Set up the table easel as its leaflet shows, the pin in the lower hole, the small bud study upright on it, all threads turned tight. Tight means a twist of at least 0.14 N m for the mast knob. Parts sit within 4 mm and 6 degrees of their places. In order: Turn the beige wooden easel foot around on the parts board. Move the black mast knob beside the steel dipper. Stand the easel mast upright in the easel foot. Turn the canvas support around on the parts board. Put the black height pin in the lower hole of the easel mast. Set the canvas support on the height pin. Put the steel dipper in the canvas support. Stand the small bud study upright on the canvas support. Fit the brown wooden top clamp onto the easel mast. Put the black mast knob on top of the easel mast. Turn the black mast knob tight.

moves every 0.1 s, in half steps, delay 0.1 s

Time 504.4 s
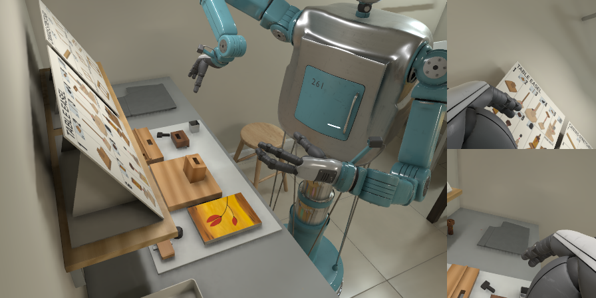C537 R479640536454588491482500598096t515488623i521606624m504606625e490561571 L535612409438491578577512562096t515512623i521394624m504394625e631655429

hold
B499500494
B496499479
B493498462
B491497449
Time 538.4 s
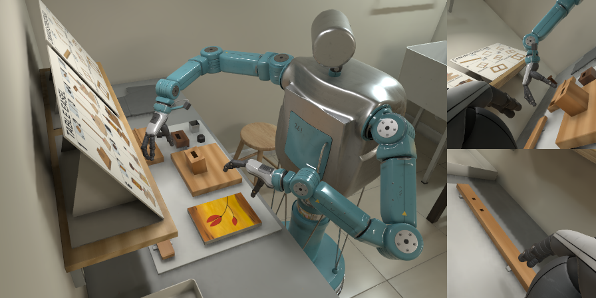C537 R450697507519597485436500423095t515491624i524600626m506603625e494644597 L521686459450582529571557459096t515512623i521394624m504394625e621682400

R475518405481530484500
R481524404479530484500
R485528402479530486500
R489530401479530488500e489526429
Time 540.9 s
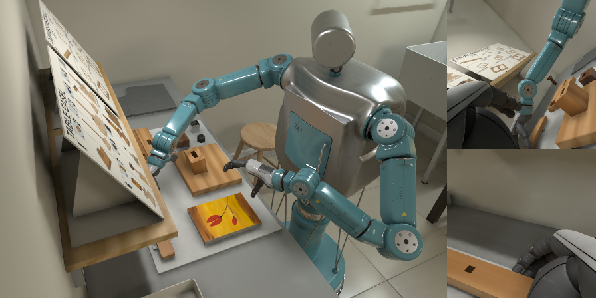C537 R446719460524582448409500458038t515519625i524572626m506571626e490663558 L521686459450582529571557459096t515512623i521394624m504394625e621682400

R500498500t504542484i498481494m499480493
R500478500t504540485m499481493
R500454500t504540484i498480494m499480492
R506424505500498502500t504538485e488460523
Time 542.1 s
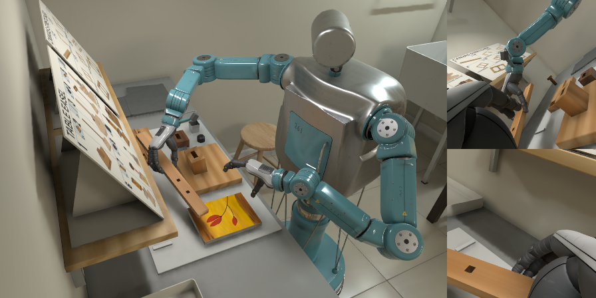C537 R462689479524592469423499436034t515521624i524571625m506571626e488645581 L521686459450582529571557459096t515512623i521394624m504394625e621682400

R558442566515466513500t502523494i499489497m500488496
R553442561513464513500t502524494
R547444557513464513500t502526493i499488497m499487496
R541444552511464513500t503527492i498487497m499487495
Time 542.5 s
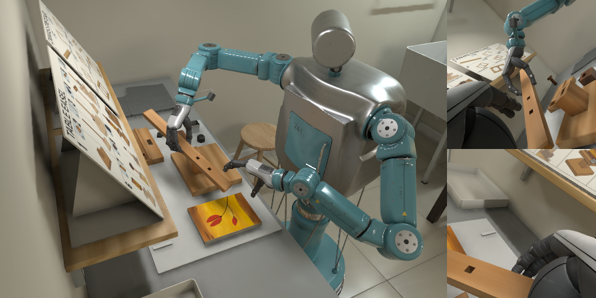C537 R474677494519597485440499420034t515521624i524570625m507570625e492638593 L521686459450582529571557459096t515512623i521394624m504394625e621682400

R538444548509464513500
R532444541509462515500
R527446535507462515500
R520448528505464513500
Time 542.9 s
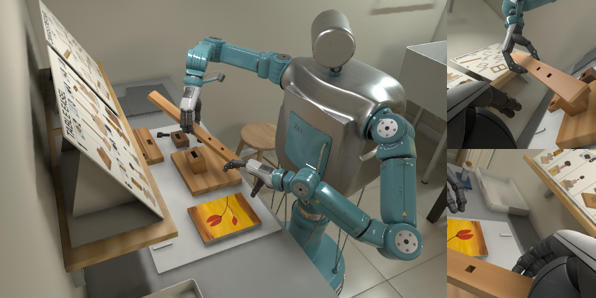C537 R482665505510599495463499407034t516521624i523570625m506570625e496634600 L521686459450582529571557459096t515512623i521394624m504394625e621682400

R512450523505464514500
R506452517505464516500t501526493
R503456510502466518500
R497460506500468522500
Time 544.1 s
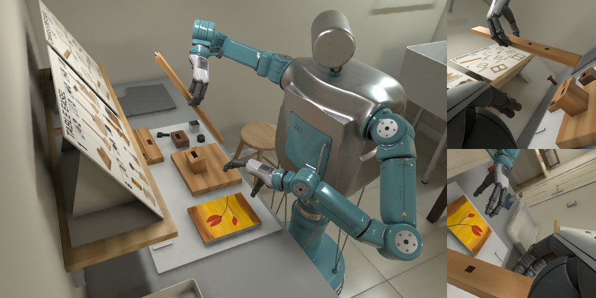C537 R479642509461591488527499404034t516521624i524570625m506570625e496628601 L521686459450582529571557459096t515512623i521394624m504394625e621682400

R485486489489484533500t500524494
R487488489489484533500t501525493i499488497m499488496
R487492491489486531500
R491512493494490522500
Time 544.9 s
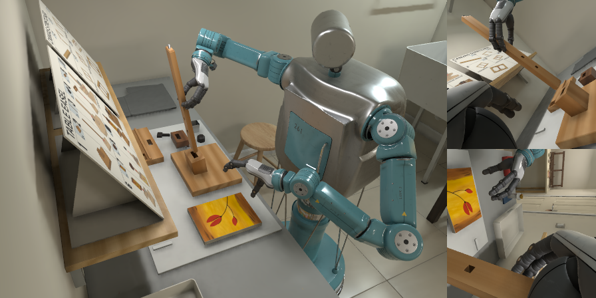C537 R473643504436571470543500410034t515521624i524570625m507570625e500632606 L521686459450582529571557459096t515512623i521394624m504394625e621682400

hold
R504506500498500502500
R506514501496500504500
R504514500
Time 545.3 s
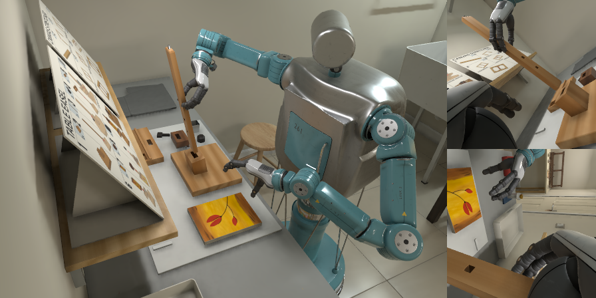C537 R474643504436570469543500410034t515521624i524570625m507570625e500632606 L521686459450582529571557459096t515512623i521394624m504394625e621682400

R504510500
hold
hold
R500500502
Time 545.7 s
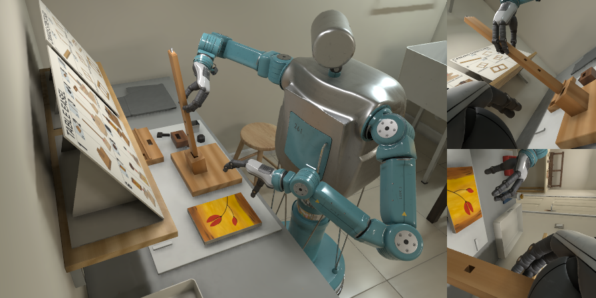C537 R474646504435569468543499410034t515521624i524570625m507570625e501633608 L521686459450582529571557459096t515512623i521394624m504394625e621682400

hold
R500500500
R500500500
R500502500
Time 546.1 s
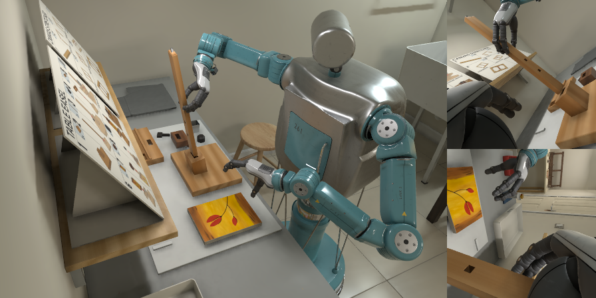C537 R474646504435569468543499410034t515521624i524570625m507570625e501633608 L521686459450582529571557459096t515512623i521394624m504394625e621682400

R500502502500500498500
R500504502
R502506500
R502508500
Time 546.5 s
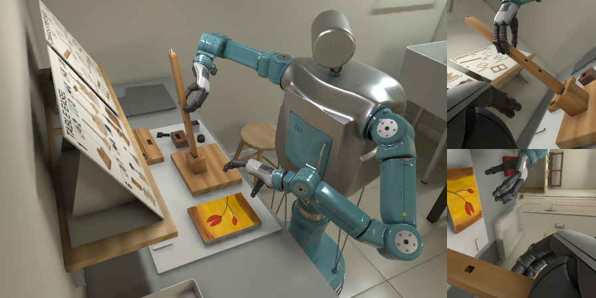C537 R474646505436570468543499410034t515521624i524570625m507570625e501633608 L521686459450582529571557459096t515512623i521394624m504394625e621682400

R502508500
R502508500
hold
hold
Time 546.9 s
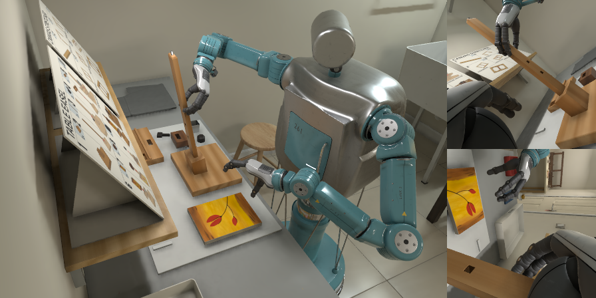C537 R474648505436570468543499410034t515521624i524570625m507570625e502634608 L521686459450582529571557459096t515512623i521394624m504394625e621682400

hold
R504518502
R508538503
R510550505
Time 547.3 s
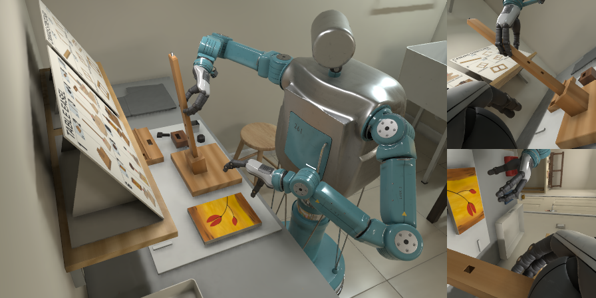C537 R475650505436570468543499410034t515521624i524570625m507570625e502634609 L521686459450582529571557459096t515512623i521394624m504394625e621682400

R508548505
R508542503
R506532503
R504518502
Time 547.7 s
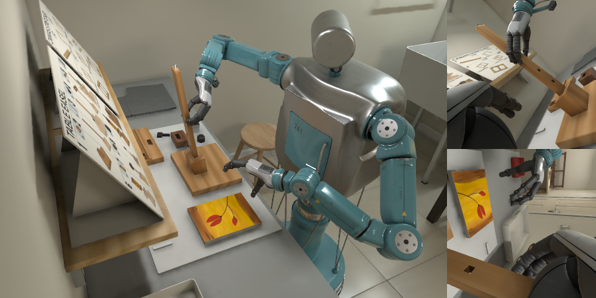C537 R476660505436570468543499410034t515521624i524570625m507570625e504636612 L521686459450582529571557459096t515512623i521394624m504394625e621682400

hold
Rt503525493i498488497
hold
R500502500t502519496i498491498m500491497
R500502500502500498500t501507499i500497499m500497499
R498502500502500496500t500499500i501500500m500501500
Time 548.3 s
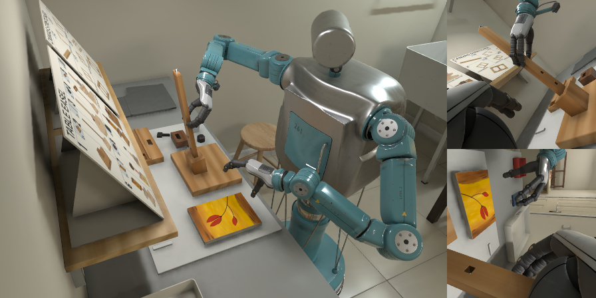C537 R477662506436570468543499410034t515521624i524570625m506570625e505636612 L521686459450582529571557459096t515512623i521394624m504394625e621682400

R498502500503500494500t500499500i501501500m500501500
R502498500t500498500i500502500m500502500
R512488505500500500500t500498500i500503500m500502500
R519480514500500504500t501495500i500506500m500506500
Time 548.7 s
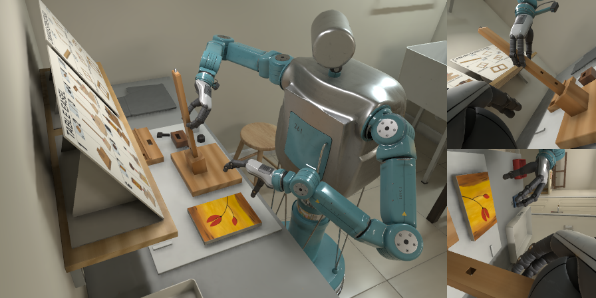C537 R477662506438572469543499410039t514518625i524572625m507572626e504636611 L521686459450582529571557459096t515512623i521394624m504394625e621682400

R513492533498500504500t501491500i500511500m500511500
R502510548498500504500t501487500i500514500m500515500
R493520550t500490500i500512500m500512500
R490520539m500508499
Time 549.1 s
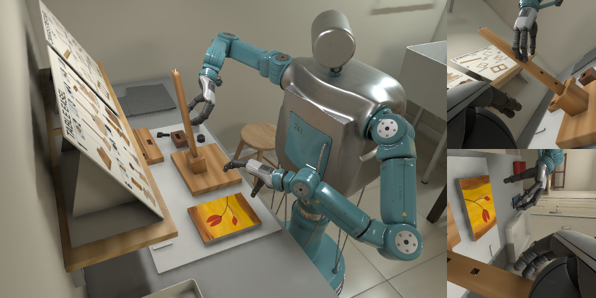C537 R479661512436570468543499410058t515510625i524582626m507584626e511635618 L521686459450582529571557459096t515512623i521394624m504394625e621682400

R492514521m500502499
hold
Rm500499500
R500500500
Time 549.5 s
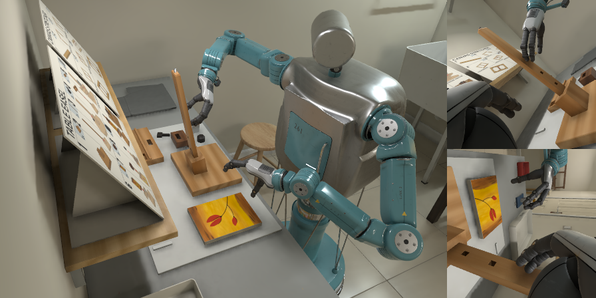C537 R478664517436570468543499410071t515504625i524589626m507590625e516634622 L521686459450582529571557459096t515512623i521394624m504394625e621682400

hold
Rt500498500i499502500m500501500
Rt500494500i498508500m499505500
Rt500488500i498512500m498511501
Rt500486498i498511499m498514500
Ri498509498m498512500
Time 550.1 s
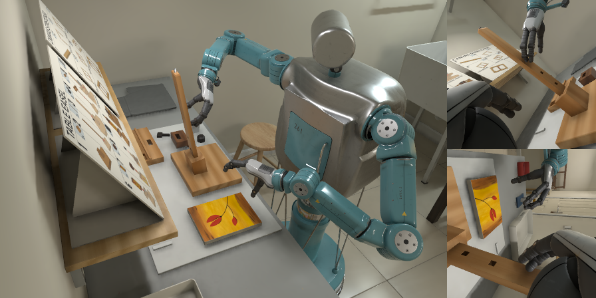C537 R478664517436570468543499410088t515495625i523600626m505597626e516634622 L521686459450582529571557459096t515512623i521394624m504394625e621682400

Ri499505499
hold
hold
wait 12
R500502520501508494500t500508502i500491502m500495500
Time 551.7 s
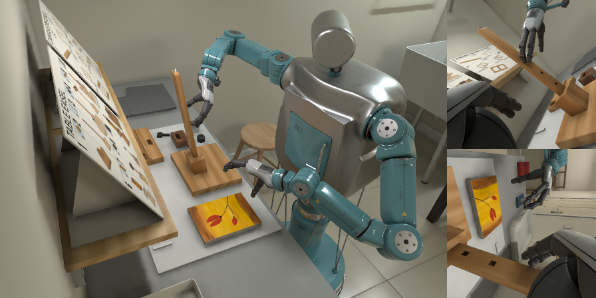C537 R478664517436570468543499410096t515488623i521606624m504606625e516634622 L521686459450582529571557459096t515512623i521394624m504394625e621682400

R500504540501516488500
R502504560500524482500i500493501
R502506570500528480500m500495500e559496534
R501508574500530478500t500502501i500501500m500499500
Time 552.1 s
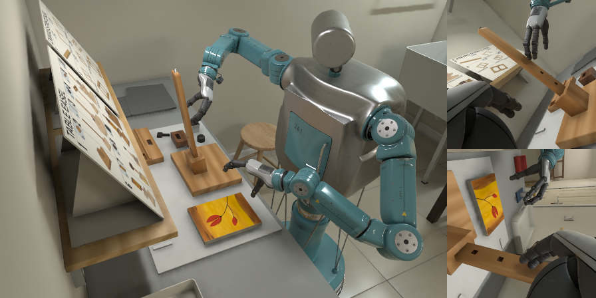C537 R478664525439575475534496406089t515495624i521597626m504602625e522633626 L521686459450582529571557459096t515512623i521394624m504394625e621682400

R497510572498532478500t500510501i500495501m500497500
R490514563496532478500t500501500i500500499m500499500
R485518557494532477500t500507501i500495501m500497500
R481520552494532477500t500495499i500503499m500499500
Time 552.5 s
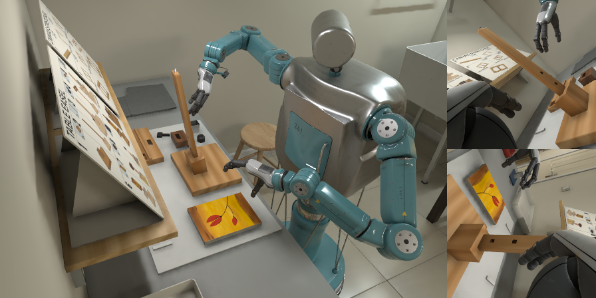C537 R477667541447584487510491401080t515501625i521595626m504599625e534632632 L521686459450582529571557459096t515512623i521394624m504394625e621682400

R479522550494532477500m500499500
R474524544492530479500
R469528535490530479500
R465532529490532479500
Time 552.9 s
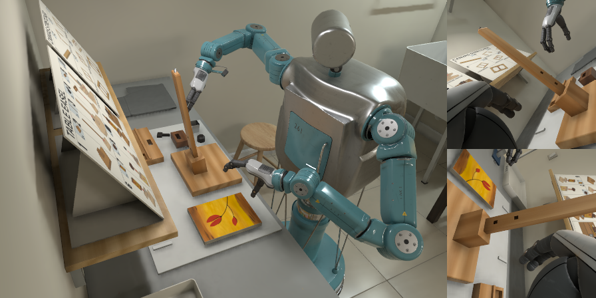C537 R473672551460591493486486402085t515497625i521597625m504598625e540631633 L521686459450582529571557459096t515512623i521394624m504394625e621682400

R464532525490532481500
R460534522488532483500
R454536518486532483500
R449542509485530485500
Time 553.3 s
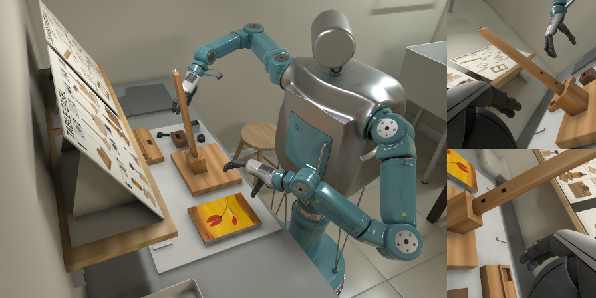C537 R466679557472596493461482410086t515497625i521597625m504598625e537630632 L521686459450582529571557459096t515512623i521394624m504394625e621682400

R445544503483530486500
R444546499483532486500
R440548494483532486500
R437552488481532488500
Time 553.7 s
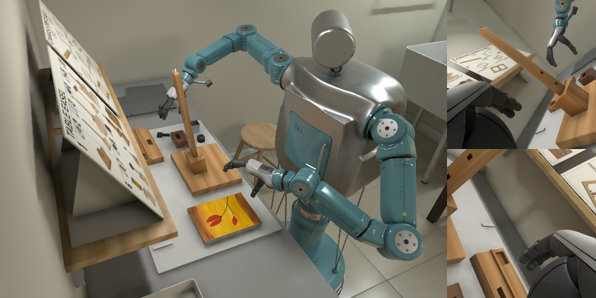C537 R455688557482597487439478424086t515497625i521597625m504598625e529632630 L521686459450582529571557459096t515512623i521394624m504394625e621682400

R431554482481532490500
R428556475481530490500
R428556473481530492500
R440548478482526494500
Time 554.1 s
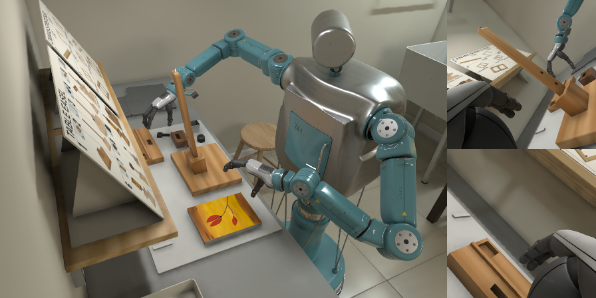C537 R441700553487596477422476443086t515497625i521597625m504598625e517636623 L521686459450582529571557459096t515512623i521394624m504394625e621682400

R455534484488518495500
R475516492494510497500
R490504497
hold
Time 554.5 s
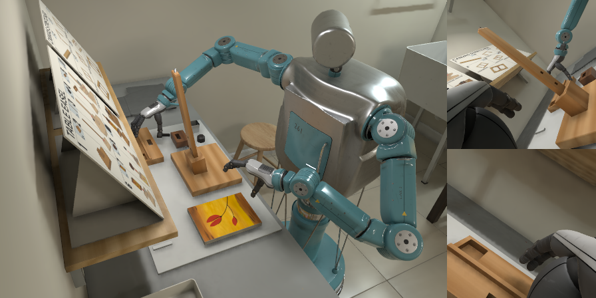C537 R431708549487595470413475457086t515497625i521597625m504598625e510641617 L521686459450582529571557459096t515512623i521394624m504394625e621682400

hold
R500512502t500502500i500497500m500497500
R500524500t500504500i500494500m500495500
R500532500t500504500
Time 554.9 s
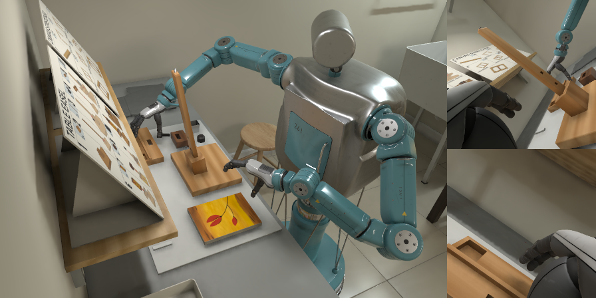C537 R431708549487594470413474457085t515497625i521597625m504597625e509641616 L521686459450582529571557459096t515512623i521394624m504394625e621682400

R500532500t500504500i500495500m500495500
R500532500t500504500i500494500m500495500
R500526500t500504500m500495500
R500516500t500504500i500495500m500495500
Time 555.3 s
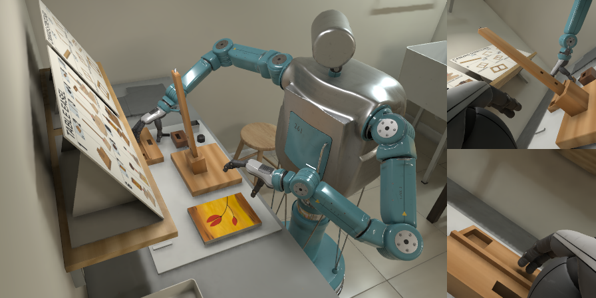C537 R431715549487595470413474457073t515502625i521590625m504591625e508644615 L521686459450582529571557459096t515512623i521394624m504394625e621682400

Rt500504500i500495500m500495500
Rt500504500i500495500
Rt500504500i500495500m500495500
Rt500504500i500495500
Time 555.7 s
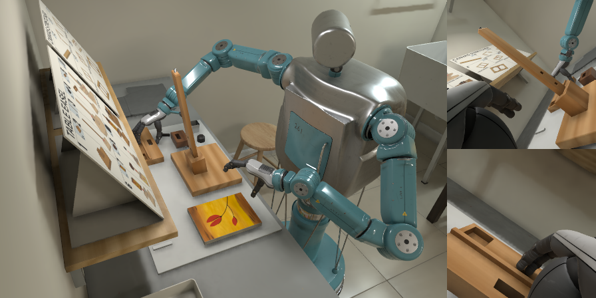C537 R430716549486594470414473457064t515507625i521583625m505588625e508644614 L521686459450582529571557459096t515512623i521394624m504394625e621682400

Rt500499500i500495500m500495501
Ri500499500
Ri500501500
Ri500501500m499495500
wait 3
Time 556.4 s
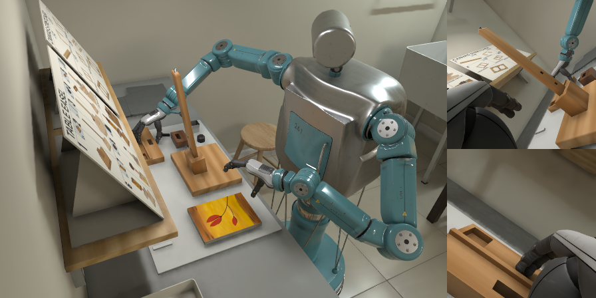C537 R430716549485594470414473457062t515506625i521580625m504586625e508644614 L521686459450582529571557459096t515512623i521394624m504394625e621682400

Rm500495500
hold
Rt500507500i500496500m500498500
Rt501523498i500486498m500493499
Rt502539493i499476495m500487498
Rt503542491i499475494m500484498
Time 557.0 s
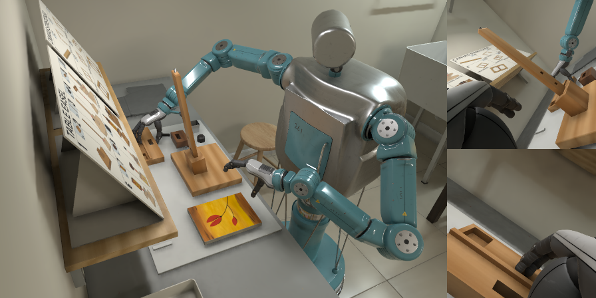C537 R430716549485594470414473457060t515507624i521578625m505586625e508644614 L521686459450582529571557459096t515512623i521394624m504394625e621682400

Rt503543490i499472493m500483498
Rt504543489i500470492
hold
Rt504543488m499489499
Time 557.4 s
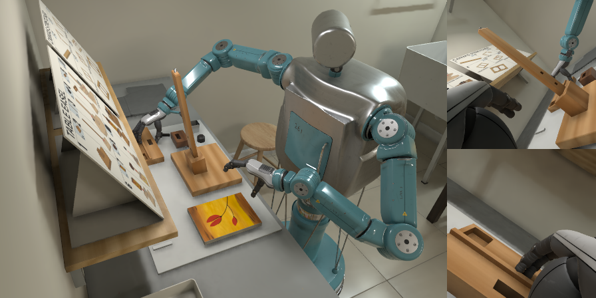C537 R430716549485594470414473457054t515510625i521578625m505580624e508644614 L521686459450582529571557459096t515512623i521394624m504394625e621682400

hold
hold
hold
hold
hold
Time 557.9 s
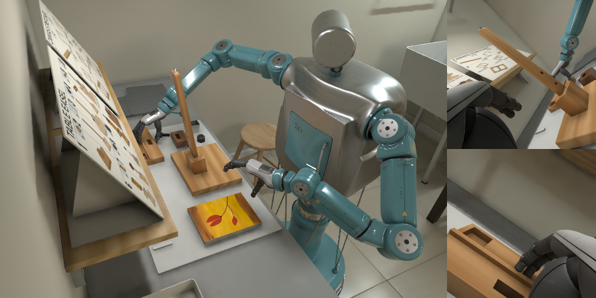C537 R430716549485594469414472457053t515511625i522578626m505580624e508644614 L521686459450582529571557459096t515512623i521394624m504394625e621682400

R504496496500506496500
R505480494502512496500
R501470488502524496500
R497466484500534498500t507543486i498469489m500482496
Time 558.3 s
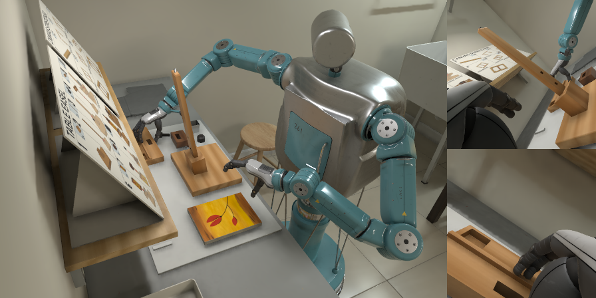C537 R431714549485595472411474462048t513514624i522575626m504580624e508644615 L521686459450582529571557459096t515512623i521394624m504394625e621682400

R498472482498538500500
R496478482498540502500t509542487i498467489
R494480481498540502500e482508480
R494484481500540502500e476508474
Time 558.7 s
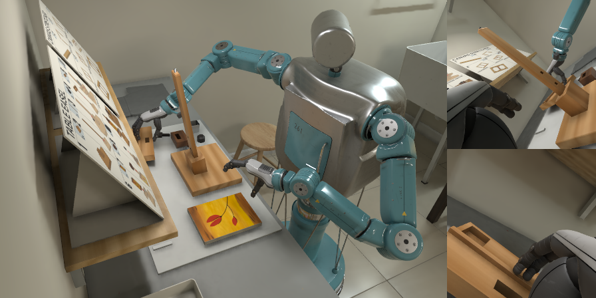C537 R430709545478595477404474489047t515514624i523574626m505577625e507645614 L521686459450582529571557459096t515512623i521394624m504394625e621682400

R494486481500538500500
R496492482500538500500
R495494484500540500500
R495496484500540502500
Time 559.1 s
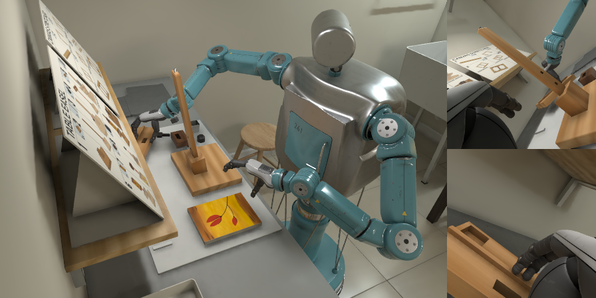C537 R428707541472595484405475517047t515514624i524574626m505577625e502648608 L521686459450582529571557459096t515512623i521394624m504394625e621682400

R494496483500540502500
R494498483500538500500
R494498483500538500500
R494498483500538500500
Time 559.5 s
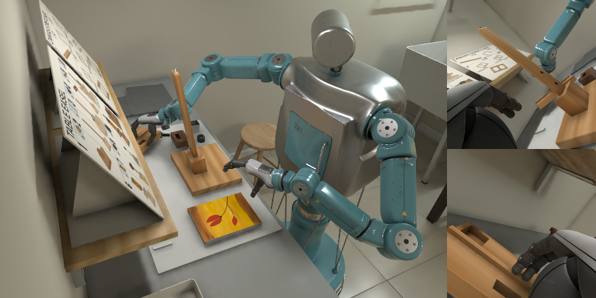C537 R427707538469595493414475544047t515514624i524574626m505577625e496653597 L521686459450582529571557459096t515512623i521394624m504394625e621682400

R495502486500540502500t507543486i496467488
R495504486502540502500e478514436
R495506487502538500500
R495504487500538500500
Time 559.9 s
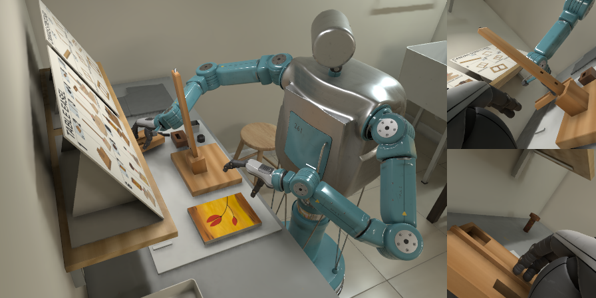C537 R426707536467595502430474567047t517514624i522574626m504577625e492657584 L521686459450582529571557459096t515512623i521394624m504394625e621682400

R495506487500540500500
R495506487500540502500
R493510487502538502500
R493514489502538500500
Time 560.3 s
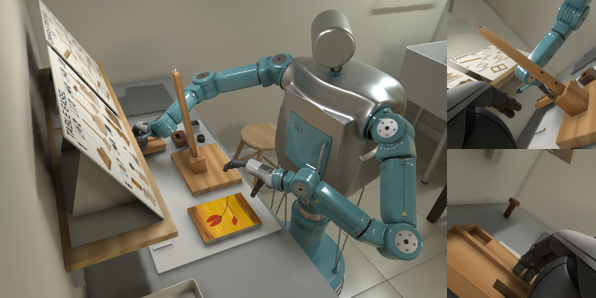C537 R424709533470595511452475584047t517514624i522574626m503577625e489660570 L521686459450582529571557459096t515512623i521394624m504394625e621682400

R493518491500534500500
R495522493500530502500
R498526496500518502500
R500526500t501534486i499490496m501475493
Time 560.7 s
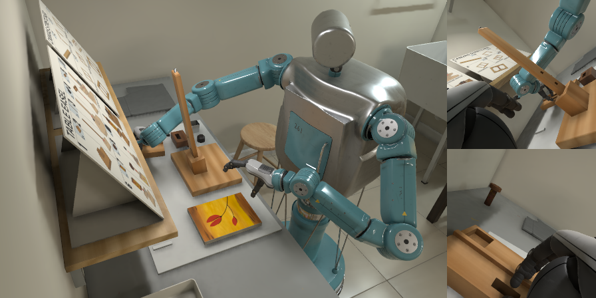C537 R423713532473595518473474593022t520529622i520546617m503585627e490662555 L521686459450582529571557459096t515512623i521394624m504394625e621682400

R500524502t500530488i500500502
Rt500528488
hold
hold
R499526508500500500500t500526489m501473494
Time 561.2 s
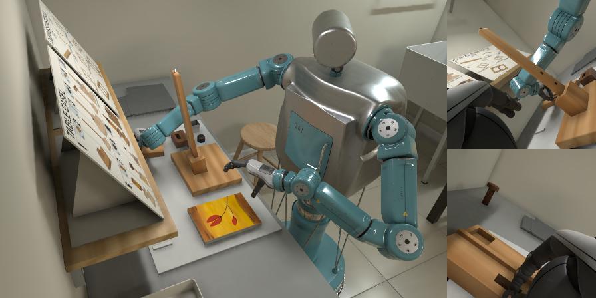C537 R423714531472594519475474593018t519532622i520544617m503588627e490663552 L522686459450582529571557459096t515512623i521394624m504394625e621682400

R499526508498500502500t498514496i500511505m501480496
R499524508498498502500t496488503i501528509m501494498
R499522508t496471503i501541508m501505498
R499504508t496467502i500536504m501507498
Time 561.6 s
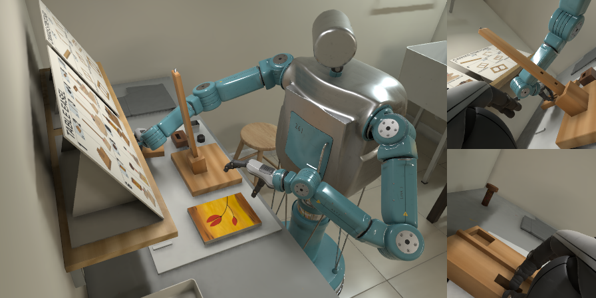C537 R423714531470594518475474593024t519532622i520554622m503588627e490664553 L522686459450582529571558459096t515512623i521394624m504394625e621682400

R500486504501500494500t495463500i500526499m500509499
R498462502i500514498m500505500e489476505
R500454500500500496500t499494499i500506499m500501500
R500472502t500502501
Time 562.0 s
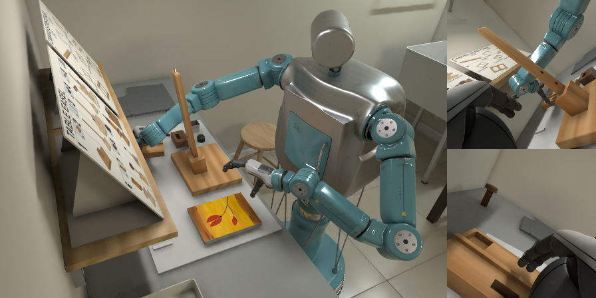C537 R423711532472594518475474593082t515497624i521593626m504595625e489662555 L521686459450582529571557459096t515512623i521394624m504394625e621682400

R500492500
hold
hold
hold
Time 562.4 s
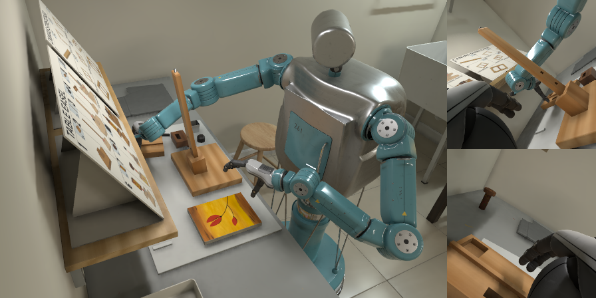C537 R423707532473595518475475593081t515498625i521595625m504595625e489660555 L521686459450582529571557459096t515512623i521394624m504394625e621682400

Rt500499500i499502500m500494499
Rt501496500i498506500m500474492
Rt501492499i496509499m501454471
Rt500491498i495508498m502457455
Rm502475459
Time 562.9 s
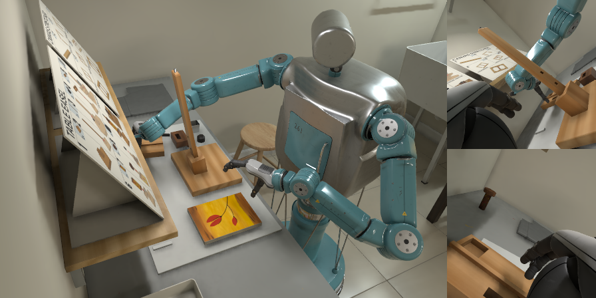C537 R423707532473595518474475593075t515495624i519601625m504569616e489659555 L521686459450582529571557459096t515512623i521394624m504394625e621682400

Rt500496499
hold
Rm500500497
Rm500500499
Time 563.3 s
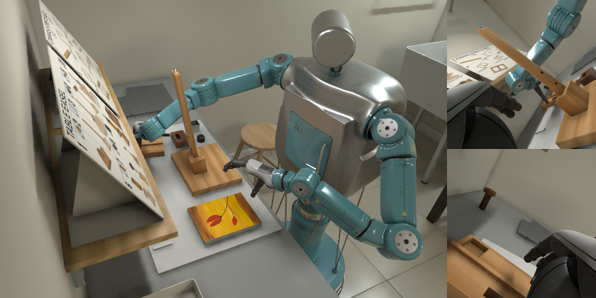C537 R423707532473595518474475593072t515488623i515605624m506544575e489660555 L521686459450582529571557459096t515512623i521394624m504394625e621682400

hold
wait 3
R505494516499504492500t500511502i500488502
R511488537498508482500t500516502i500483502
R515484556496512476500t500516501i500483501
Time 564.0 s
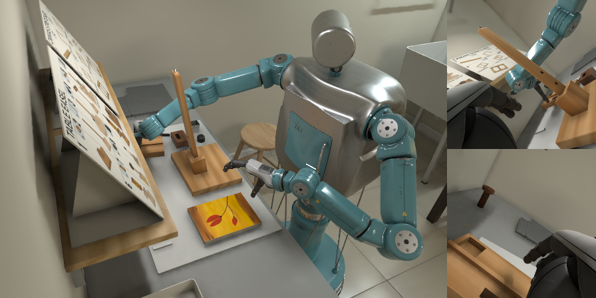C537 R424706534477596518475476594064t515492624i515599625m506544574e488659556 L521686459450582529571557459096t515512623i521394624m504394625e621682400

R518486566495516469500t500511500i500488500e494474540
R519492572493516467500t500510500i500488500e490464541
R521496574493516467500t500512500i500488500e492464539
R521504572491516467500t500512500i500489500e497474534
